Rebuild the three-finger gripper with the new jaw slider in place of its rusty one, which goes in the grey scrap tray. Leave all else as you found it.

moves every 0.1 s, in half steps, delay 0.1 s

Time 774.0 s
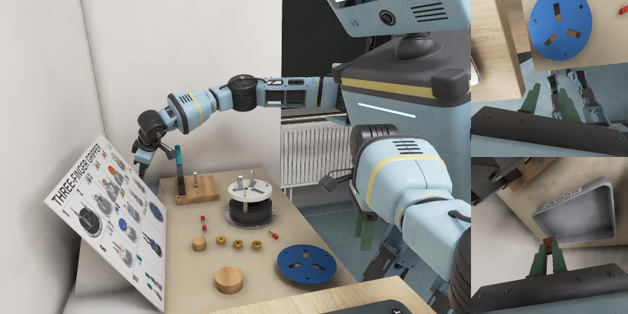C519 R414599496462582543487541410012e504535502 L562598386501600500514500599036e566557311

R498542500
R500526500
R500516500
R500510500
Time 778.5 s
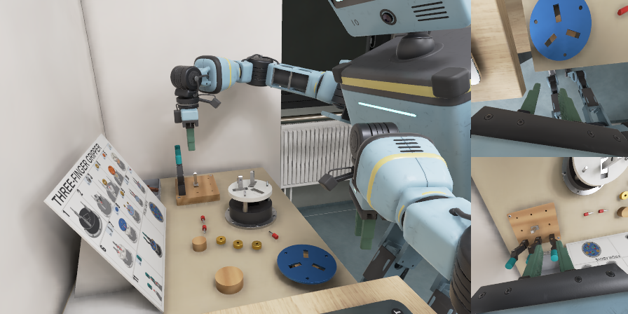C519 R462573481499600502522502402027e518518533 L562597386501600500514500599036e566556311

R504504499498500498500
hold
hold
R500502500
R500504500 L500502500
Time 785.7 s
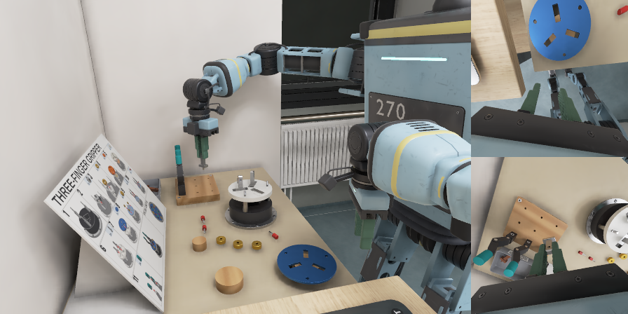C519 R471579485500600500591500459012e527507535 L562597386501600500514500599036e581539312

R540444460500404500500e507478506
R542450458500404500500e505480503 L500500500
R547460457500404498500e502484498
R550466454500404498500e501486496
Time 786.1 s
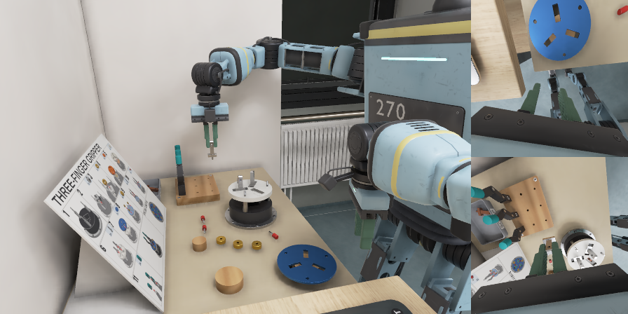C519 R479570477499600500598500521012e528504536 L562597386501600500514500599036e581539312

R552478452500404500500e497490493
R555488449500404500500e494494488
R556492445500404498500e491496484
R558496443500404498500e488496479
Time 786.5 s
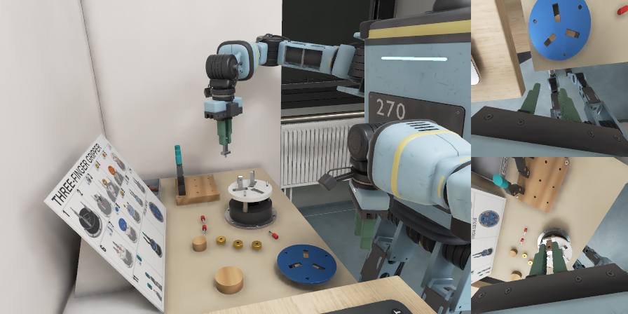C519 R492565465499600500552500585012e527501533 L562597386501600500514500599036e581539312

R560504446500404498500e487498476
R558502445498404500500e485498474
R553504447498406500500e484500472
R550516452500408500500e483506467
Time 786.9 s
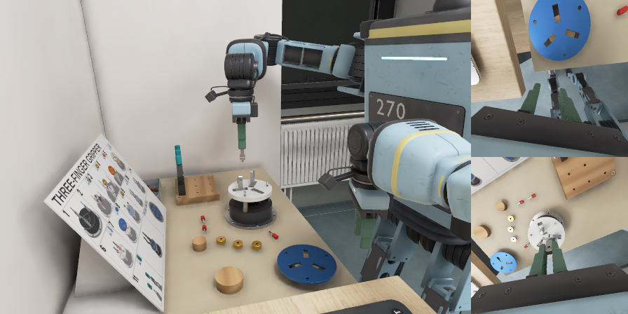C519 R505566453500600500483500598012e524501528 L562597386501600500514500599036e581539312

R539532464500416500500e486512472
R526548475500430500500
R515558487500454500500
R506554493500474500500
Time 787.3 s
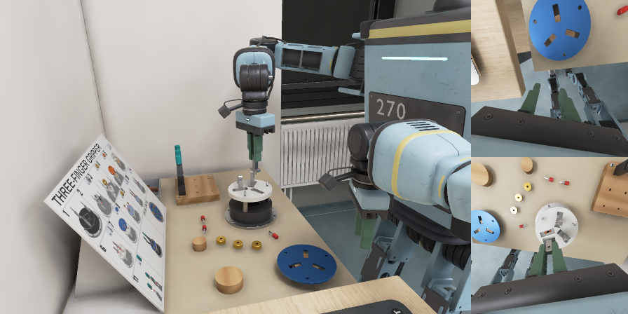C519 R511575447500600500436500577012e521505523 L562597386501600500514500599036e581539312

R502542498
R500526500500498500500
R500510500
hold
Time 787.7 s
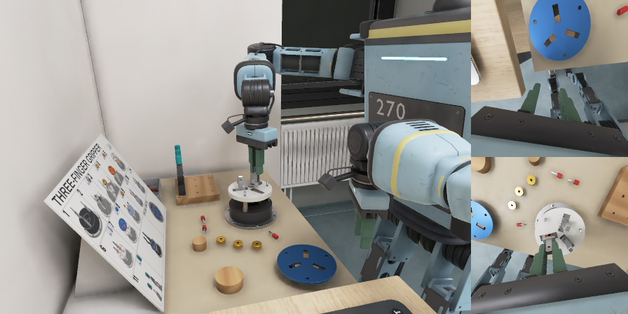C519 R511581447500600500433500574012e520508522 L562597386501600500514500599036e581539312

hold
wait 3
R500510500
R500518500
R498524500
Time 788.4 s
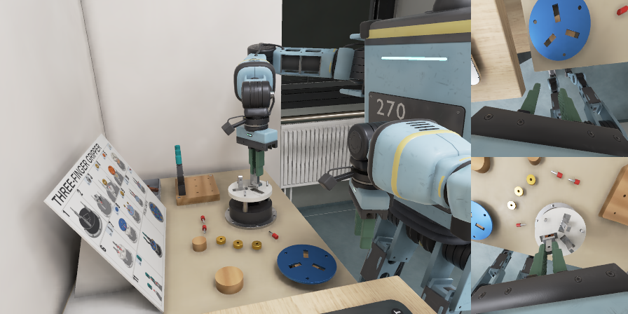C519 R511583447500600500433500574012e520509522 L562597386501600500514500599036e581539312

R498522500
R500516500
R500510500
R500506500
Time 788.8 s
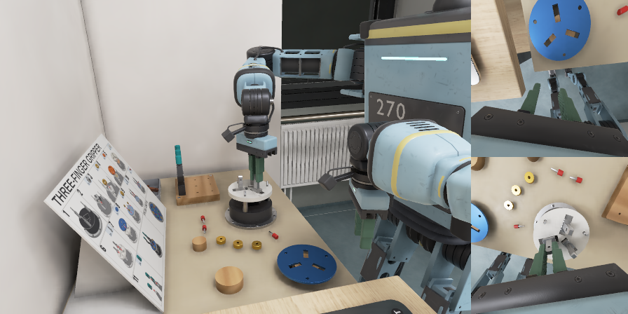C519 R511587447500600500433500574012e520511521 L562597386501600500514500599036e581539312

R500504500
hold
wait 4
R500502500
R500506500
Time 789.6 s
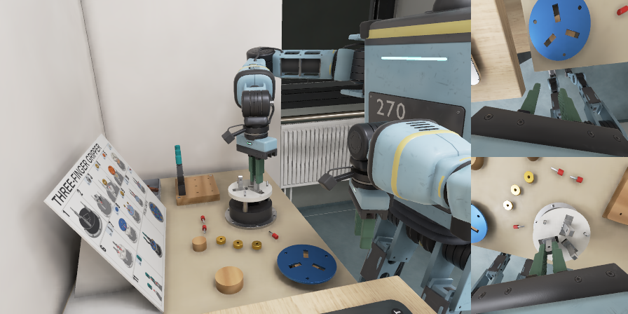C519 R511588447500600500433500574012e520512521 L562597386501600500514500599036e581539312

R500508500
R500508500
hold
R500504500
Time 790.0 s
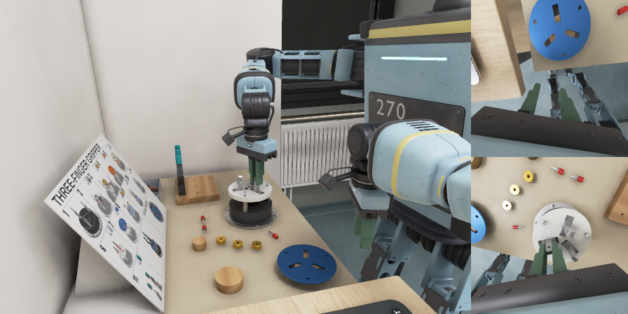C519 R511589447500600500433500574012e520512521 L562597386501600500514500599036e581539312

hold
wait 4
R500500500 L498498500
hold
hold
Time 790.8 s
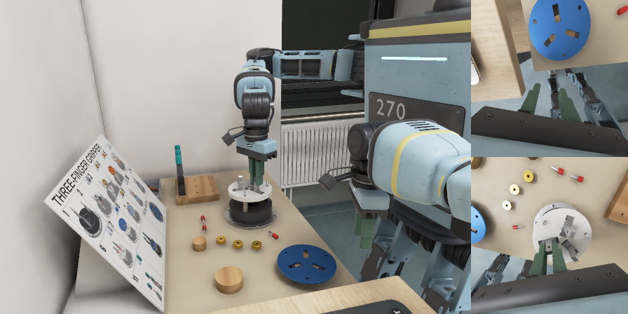C519 R511589447500600500433500574012e520512521 L562597386501600500514500599036e581539312

hold
R500500500500500500515 L505496513
R500498500 L510492529
R498486500 L512488538
R496472499500504500500 L510484535500500502540
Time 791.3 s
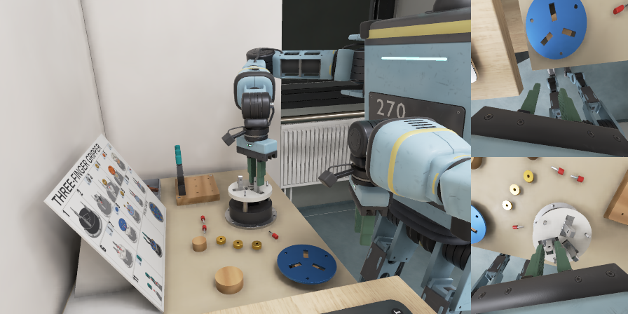C519 R511589447500600500433500574027e520512521 L563596389501600500514500599036e579539314

R490450498500522500500 L497484505500500502540
R482432498500542500500 L483490474500500502540
R471424493500566500500 L469506464500498500540
R463426492500584500500e502462492 L461522475
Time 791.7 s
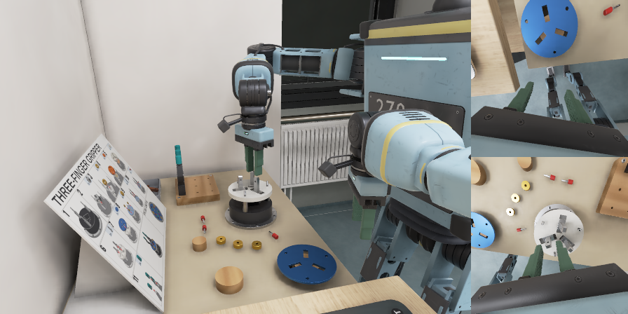C519 R508577446500600500451500587027e520506521 L562593389499600500513500599076e578538314

R461436483500592500500e498464481 L466524488500500500500
R465446474500594500500e495468470 L478518497
R474458459500594500500e491474457
R482468445500594500500e488478446 L498502500
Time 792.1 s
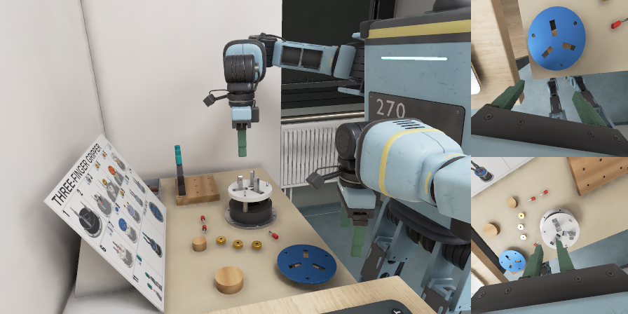C519 R501565443500600500509500600027e520500517 L556597387500600500513500599095e578538314

R485480431500594500500e487482433
R491492422498594500540e488488426
R492494416498594502540e492488420
R495498413500596502540e495490413
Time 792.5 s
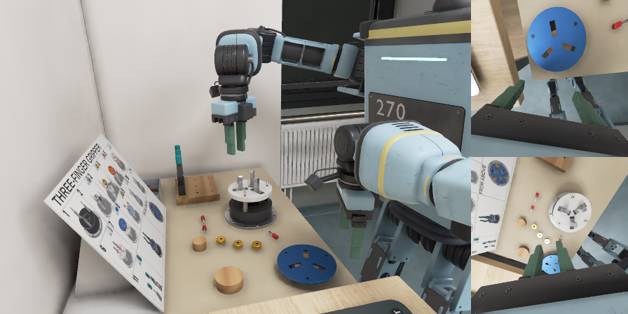C519 R497559426500600500578500563038e517496499 L555598387500600500513501599095e578538314

R497504413500594500540e500496412
R497502415500594500536e505496415
R499510424500594500500e508500422
R505522433498594500500
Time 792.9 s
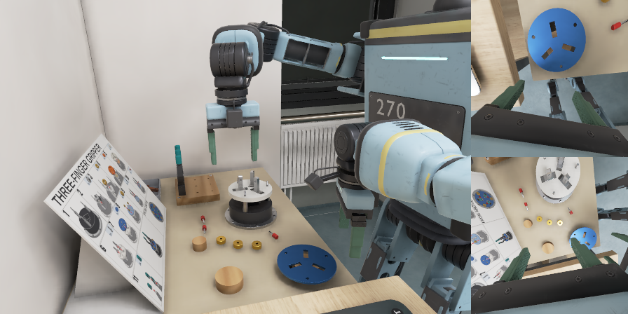C519 R497560408500600501600500497095e517495480 L555598387500600500513500599095e578539314

R509530445498594502500
R514544456500594502500
R522560468500594500500
R526568477500594502500
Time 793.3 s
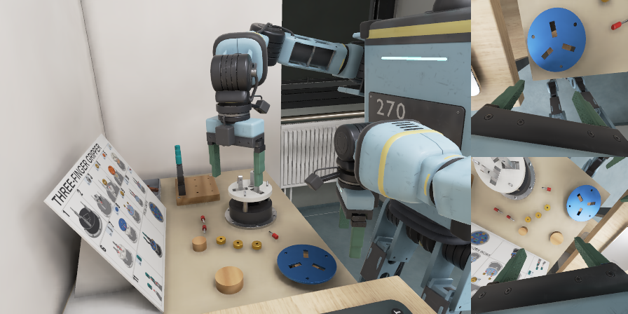C519 R499568397500600500574500433095e519499469 L555598387500600500513500599095e578539314

R530576486500594502500
R531576491498590500500e503518480
R533574491498580500500
R532566493500564500500
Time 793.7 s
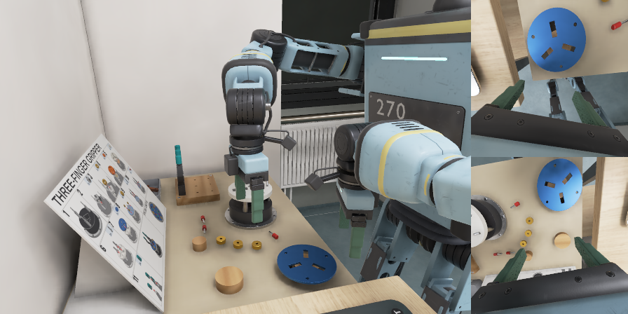C519 R506584394500600500515500401095e519503465 L555598387500600500513500599095e578539314

R534556493500542500500
R534544495500524500500
R526530496500510500500
R515518497
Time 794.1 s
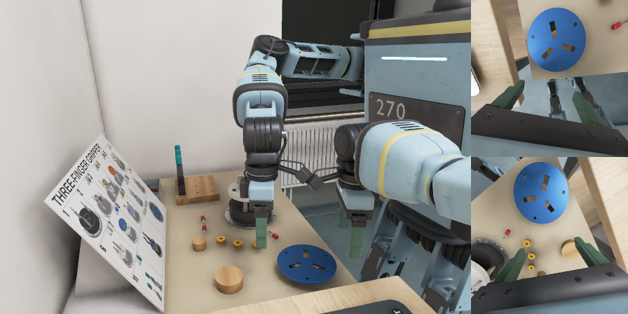C519 R513596392500600500487500401095e520507461 L555598387500600500513500599095e578539314

R508510500500500500500
hold
hold
hold
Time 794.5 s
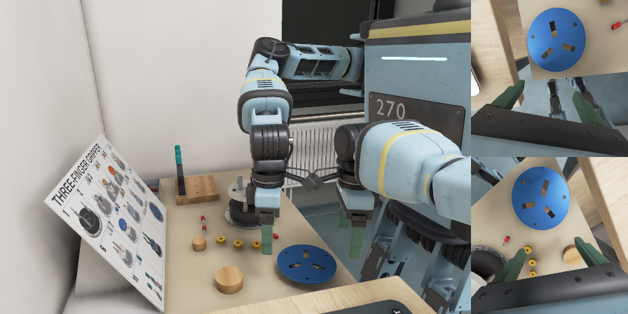C519 R514597392500600500487500401095e520507461 L555598387500600500513500599095e578539314

hold
hold
R500502500 L500502500
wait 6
R500508500500500500460 L500508500500500500460
R502518498500500500460 L496518499500500500460
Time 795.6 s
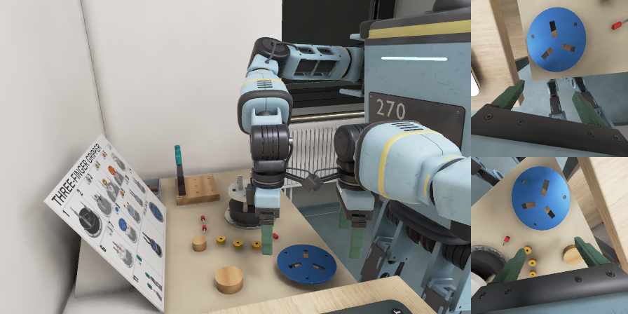C519 R514598392500600500487500401095e520508461 L555598387500600500513500599093e579539314

R504530499500500500460 L492530498500500500460
R504536499500500500460 L490538498500500500464
R507542497500500500474 L492540498
R507540497 L490538498
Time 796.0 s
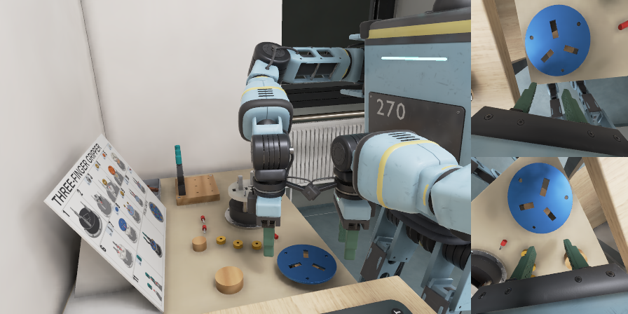C519 R515605392500600500487500401041e520513459 L554605386500600500513500599037e579542315

R504530499 L494530499
R502520500 L498520502
R500514500 L498512502
R500510500 L498510500
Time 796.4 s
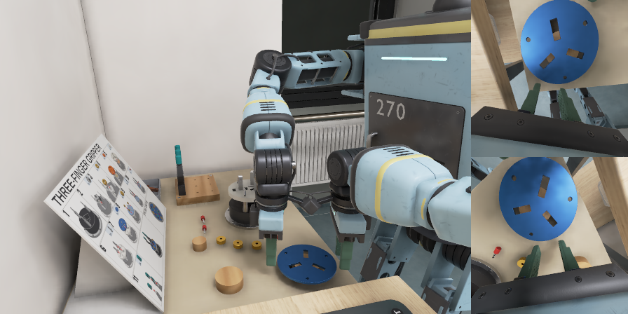C519 R516610392500600500487500401037e521516458 L553610386500600500513500599036e580544316

R500506500 L500508500
R502504500 L500506500
R506504499 L496502501502500498500
R511502498 L491500502
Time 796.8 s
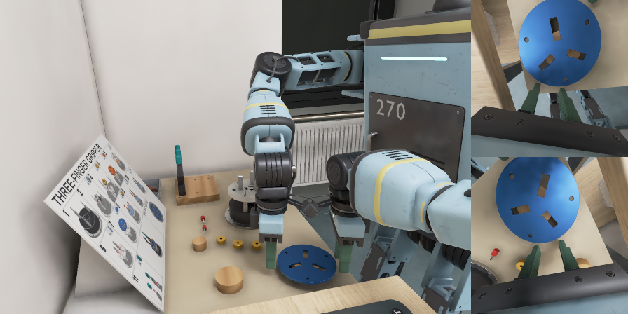C519 R516612392500600500487500401037e521517458 L552612386500600500513500599036e580545316

R511500498 L487500501500500500500
R511498498 L487500501
hold
R513500495498500498500 L489498502
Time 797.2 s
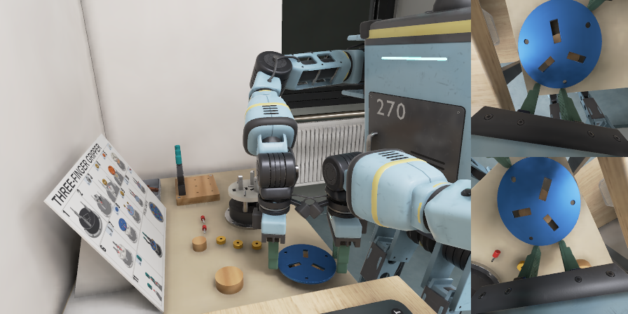C519 R517612392498600500487500401037e521516458 L551612386501600500513500599036e579545317

R513494495 L489490502
R513484495 L489480502
R513466497 L489464502
R513450497 L489446502
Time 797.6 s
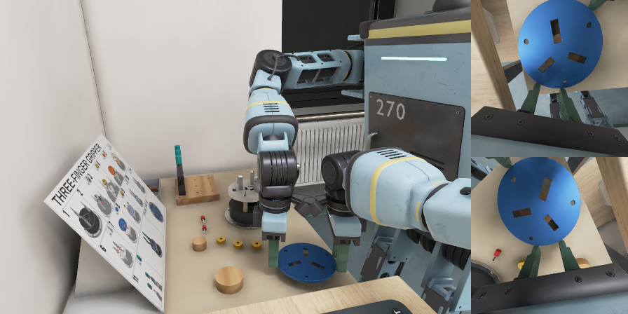C519 R517610392498600500487500401037e521515458 L551611386502600500513500599036e579545317

R513432497499502496500 L489428502501502504500
R513420497 L490416500501504504500
R513416497499504496500 L490414500501504504500
R513422499 L490418500501504504500
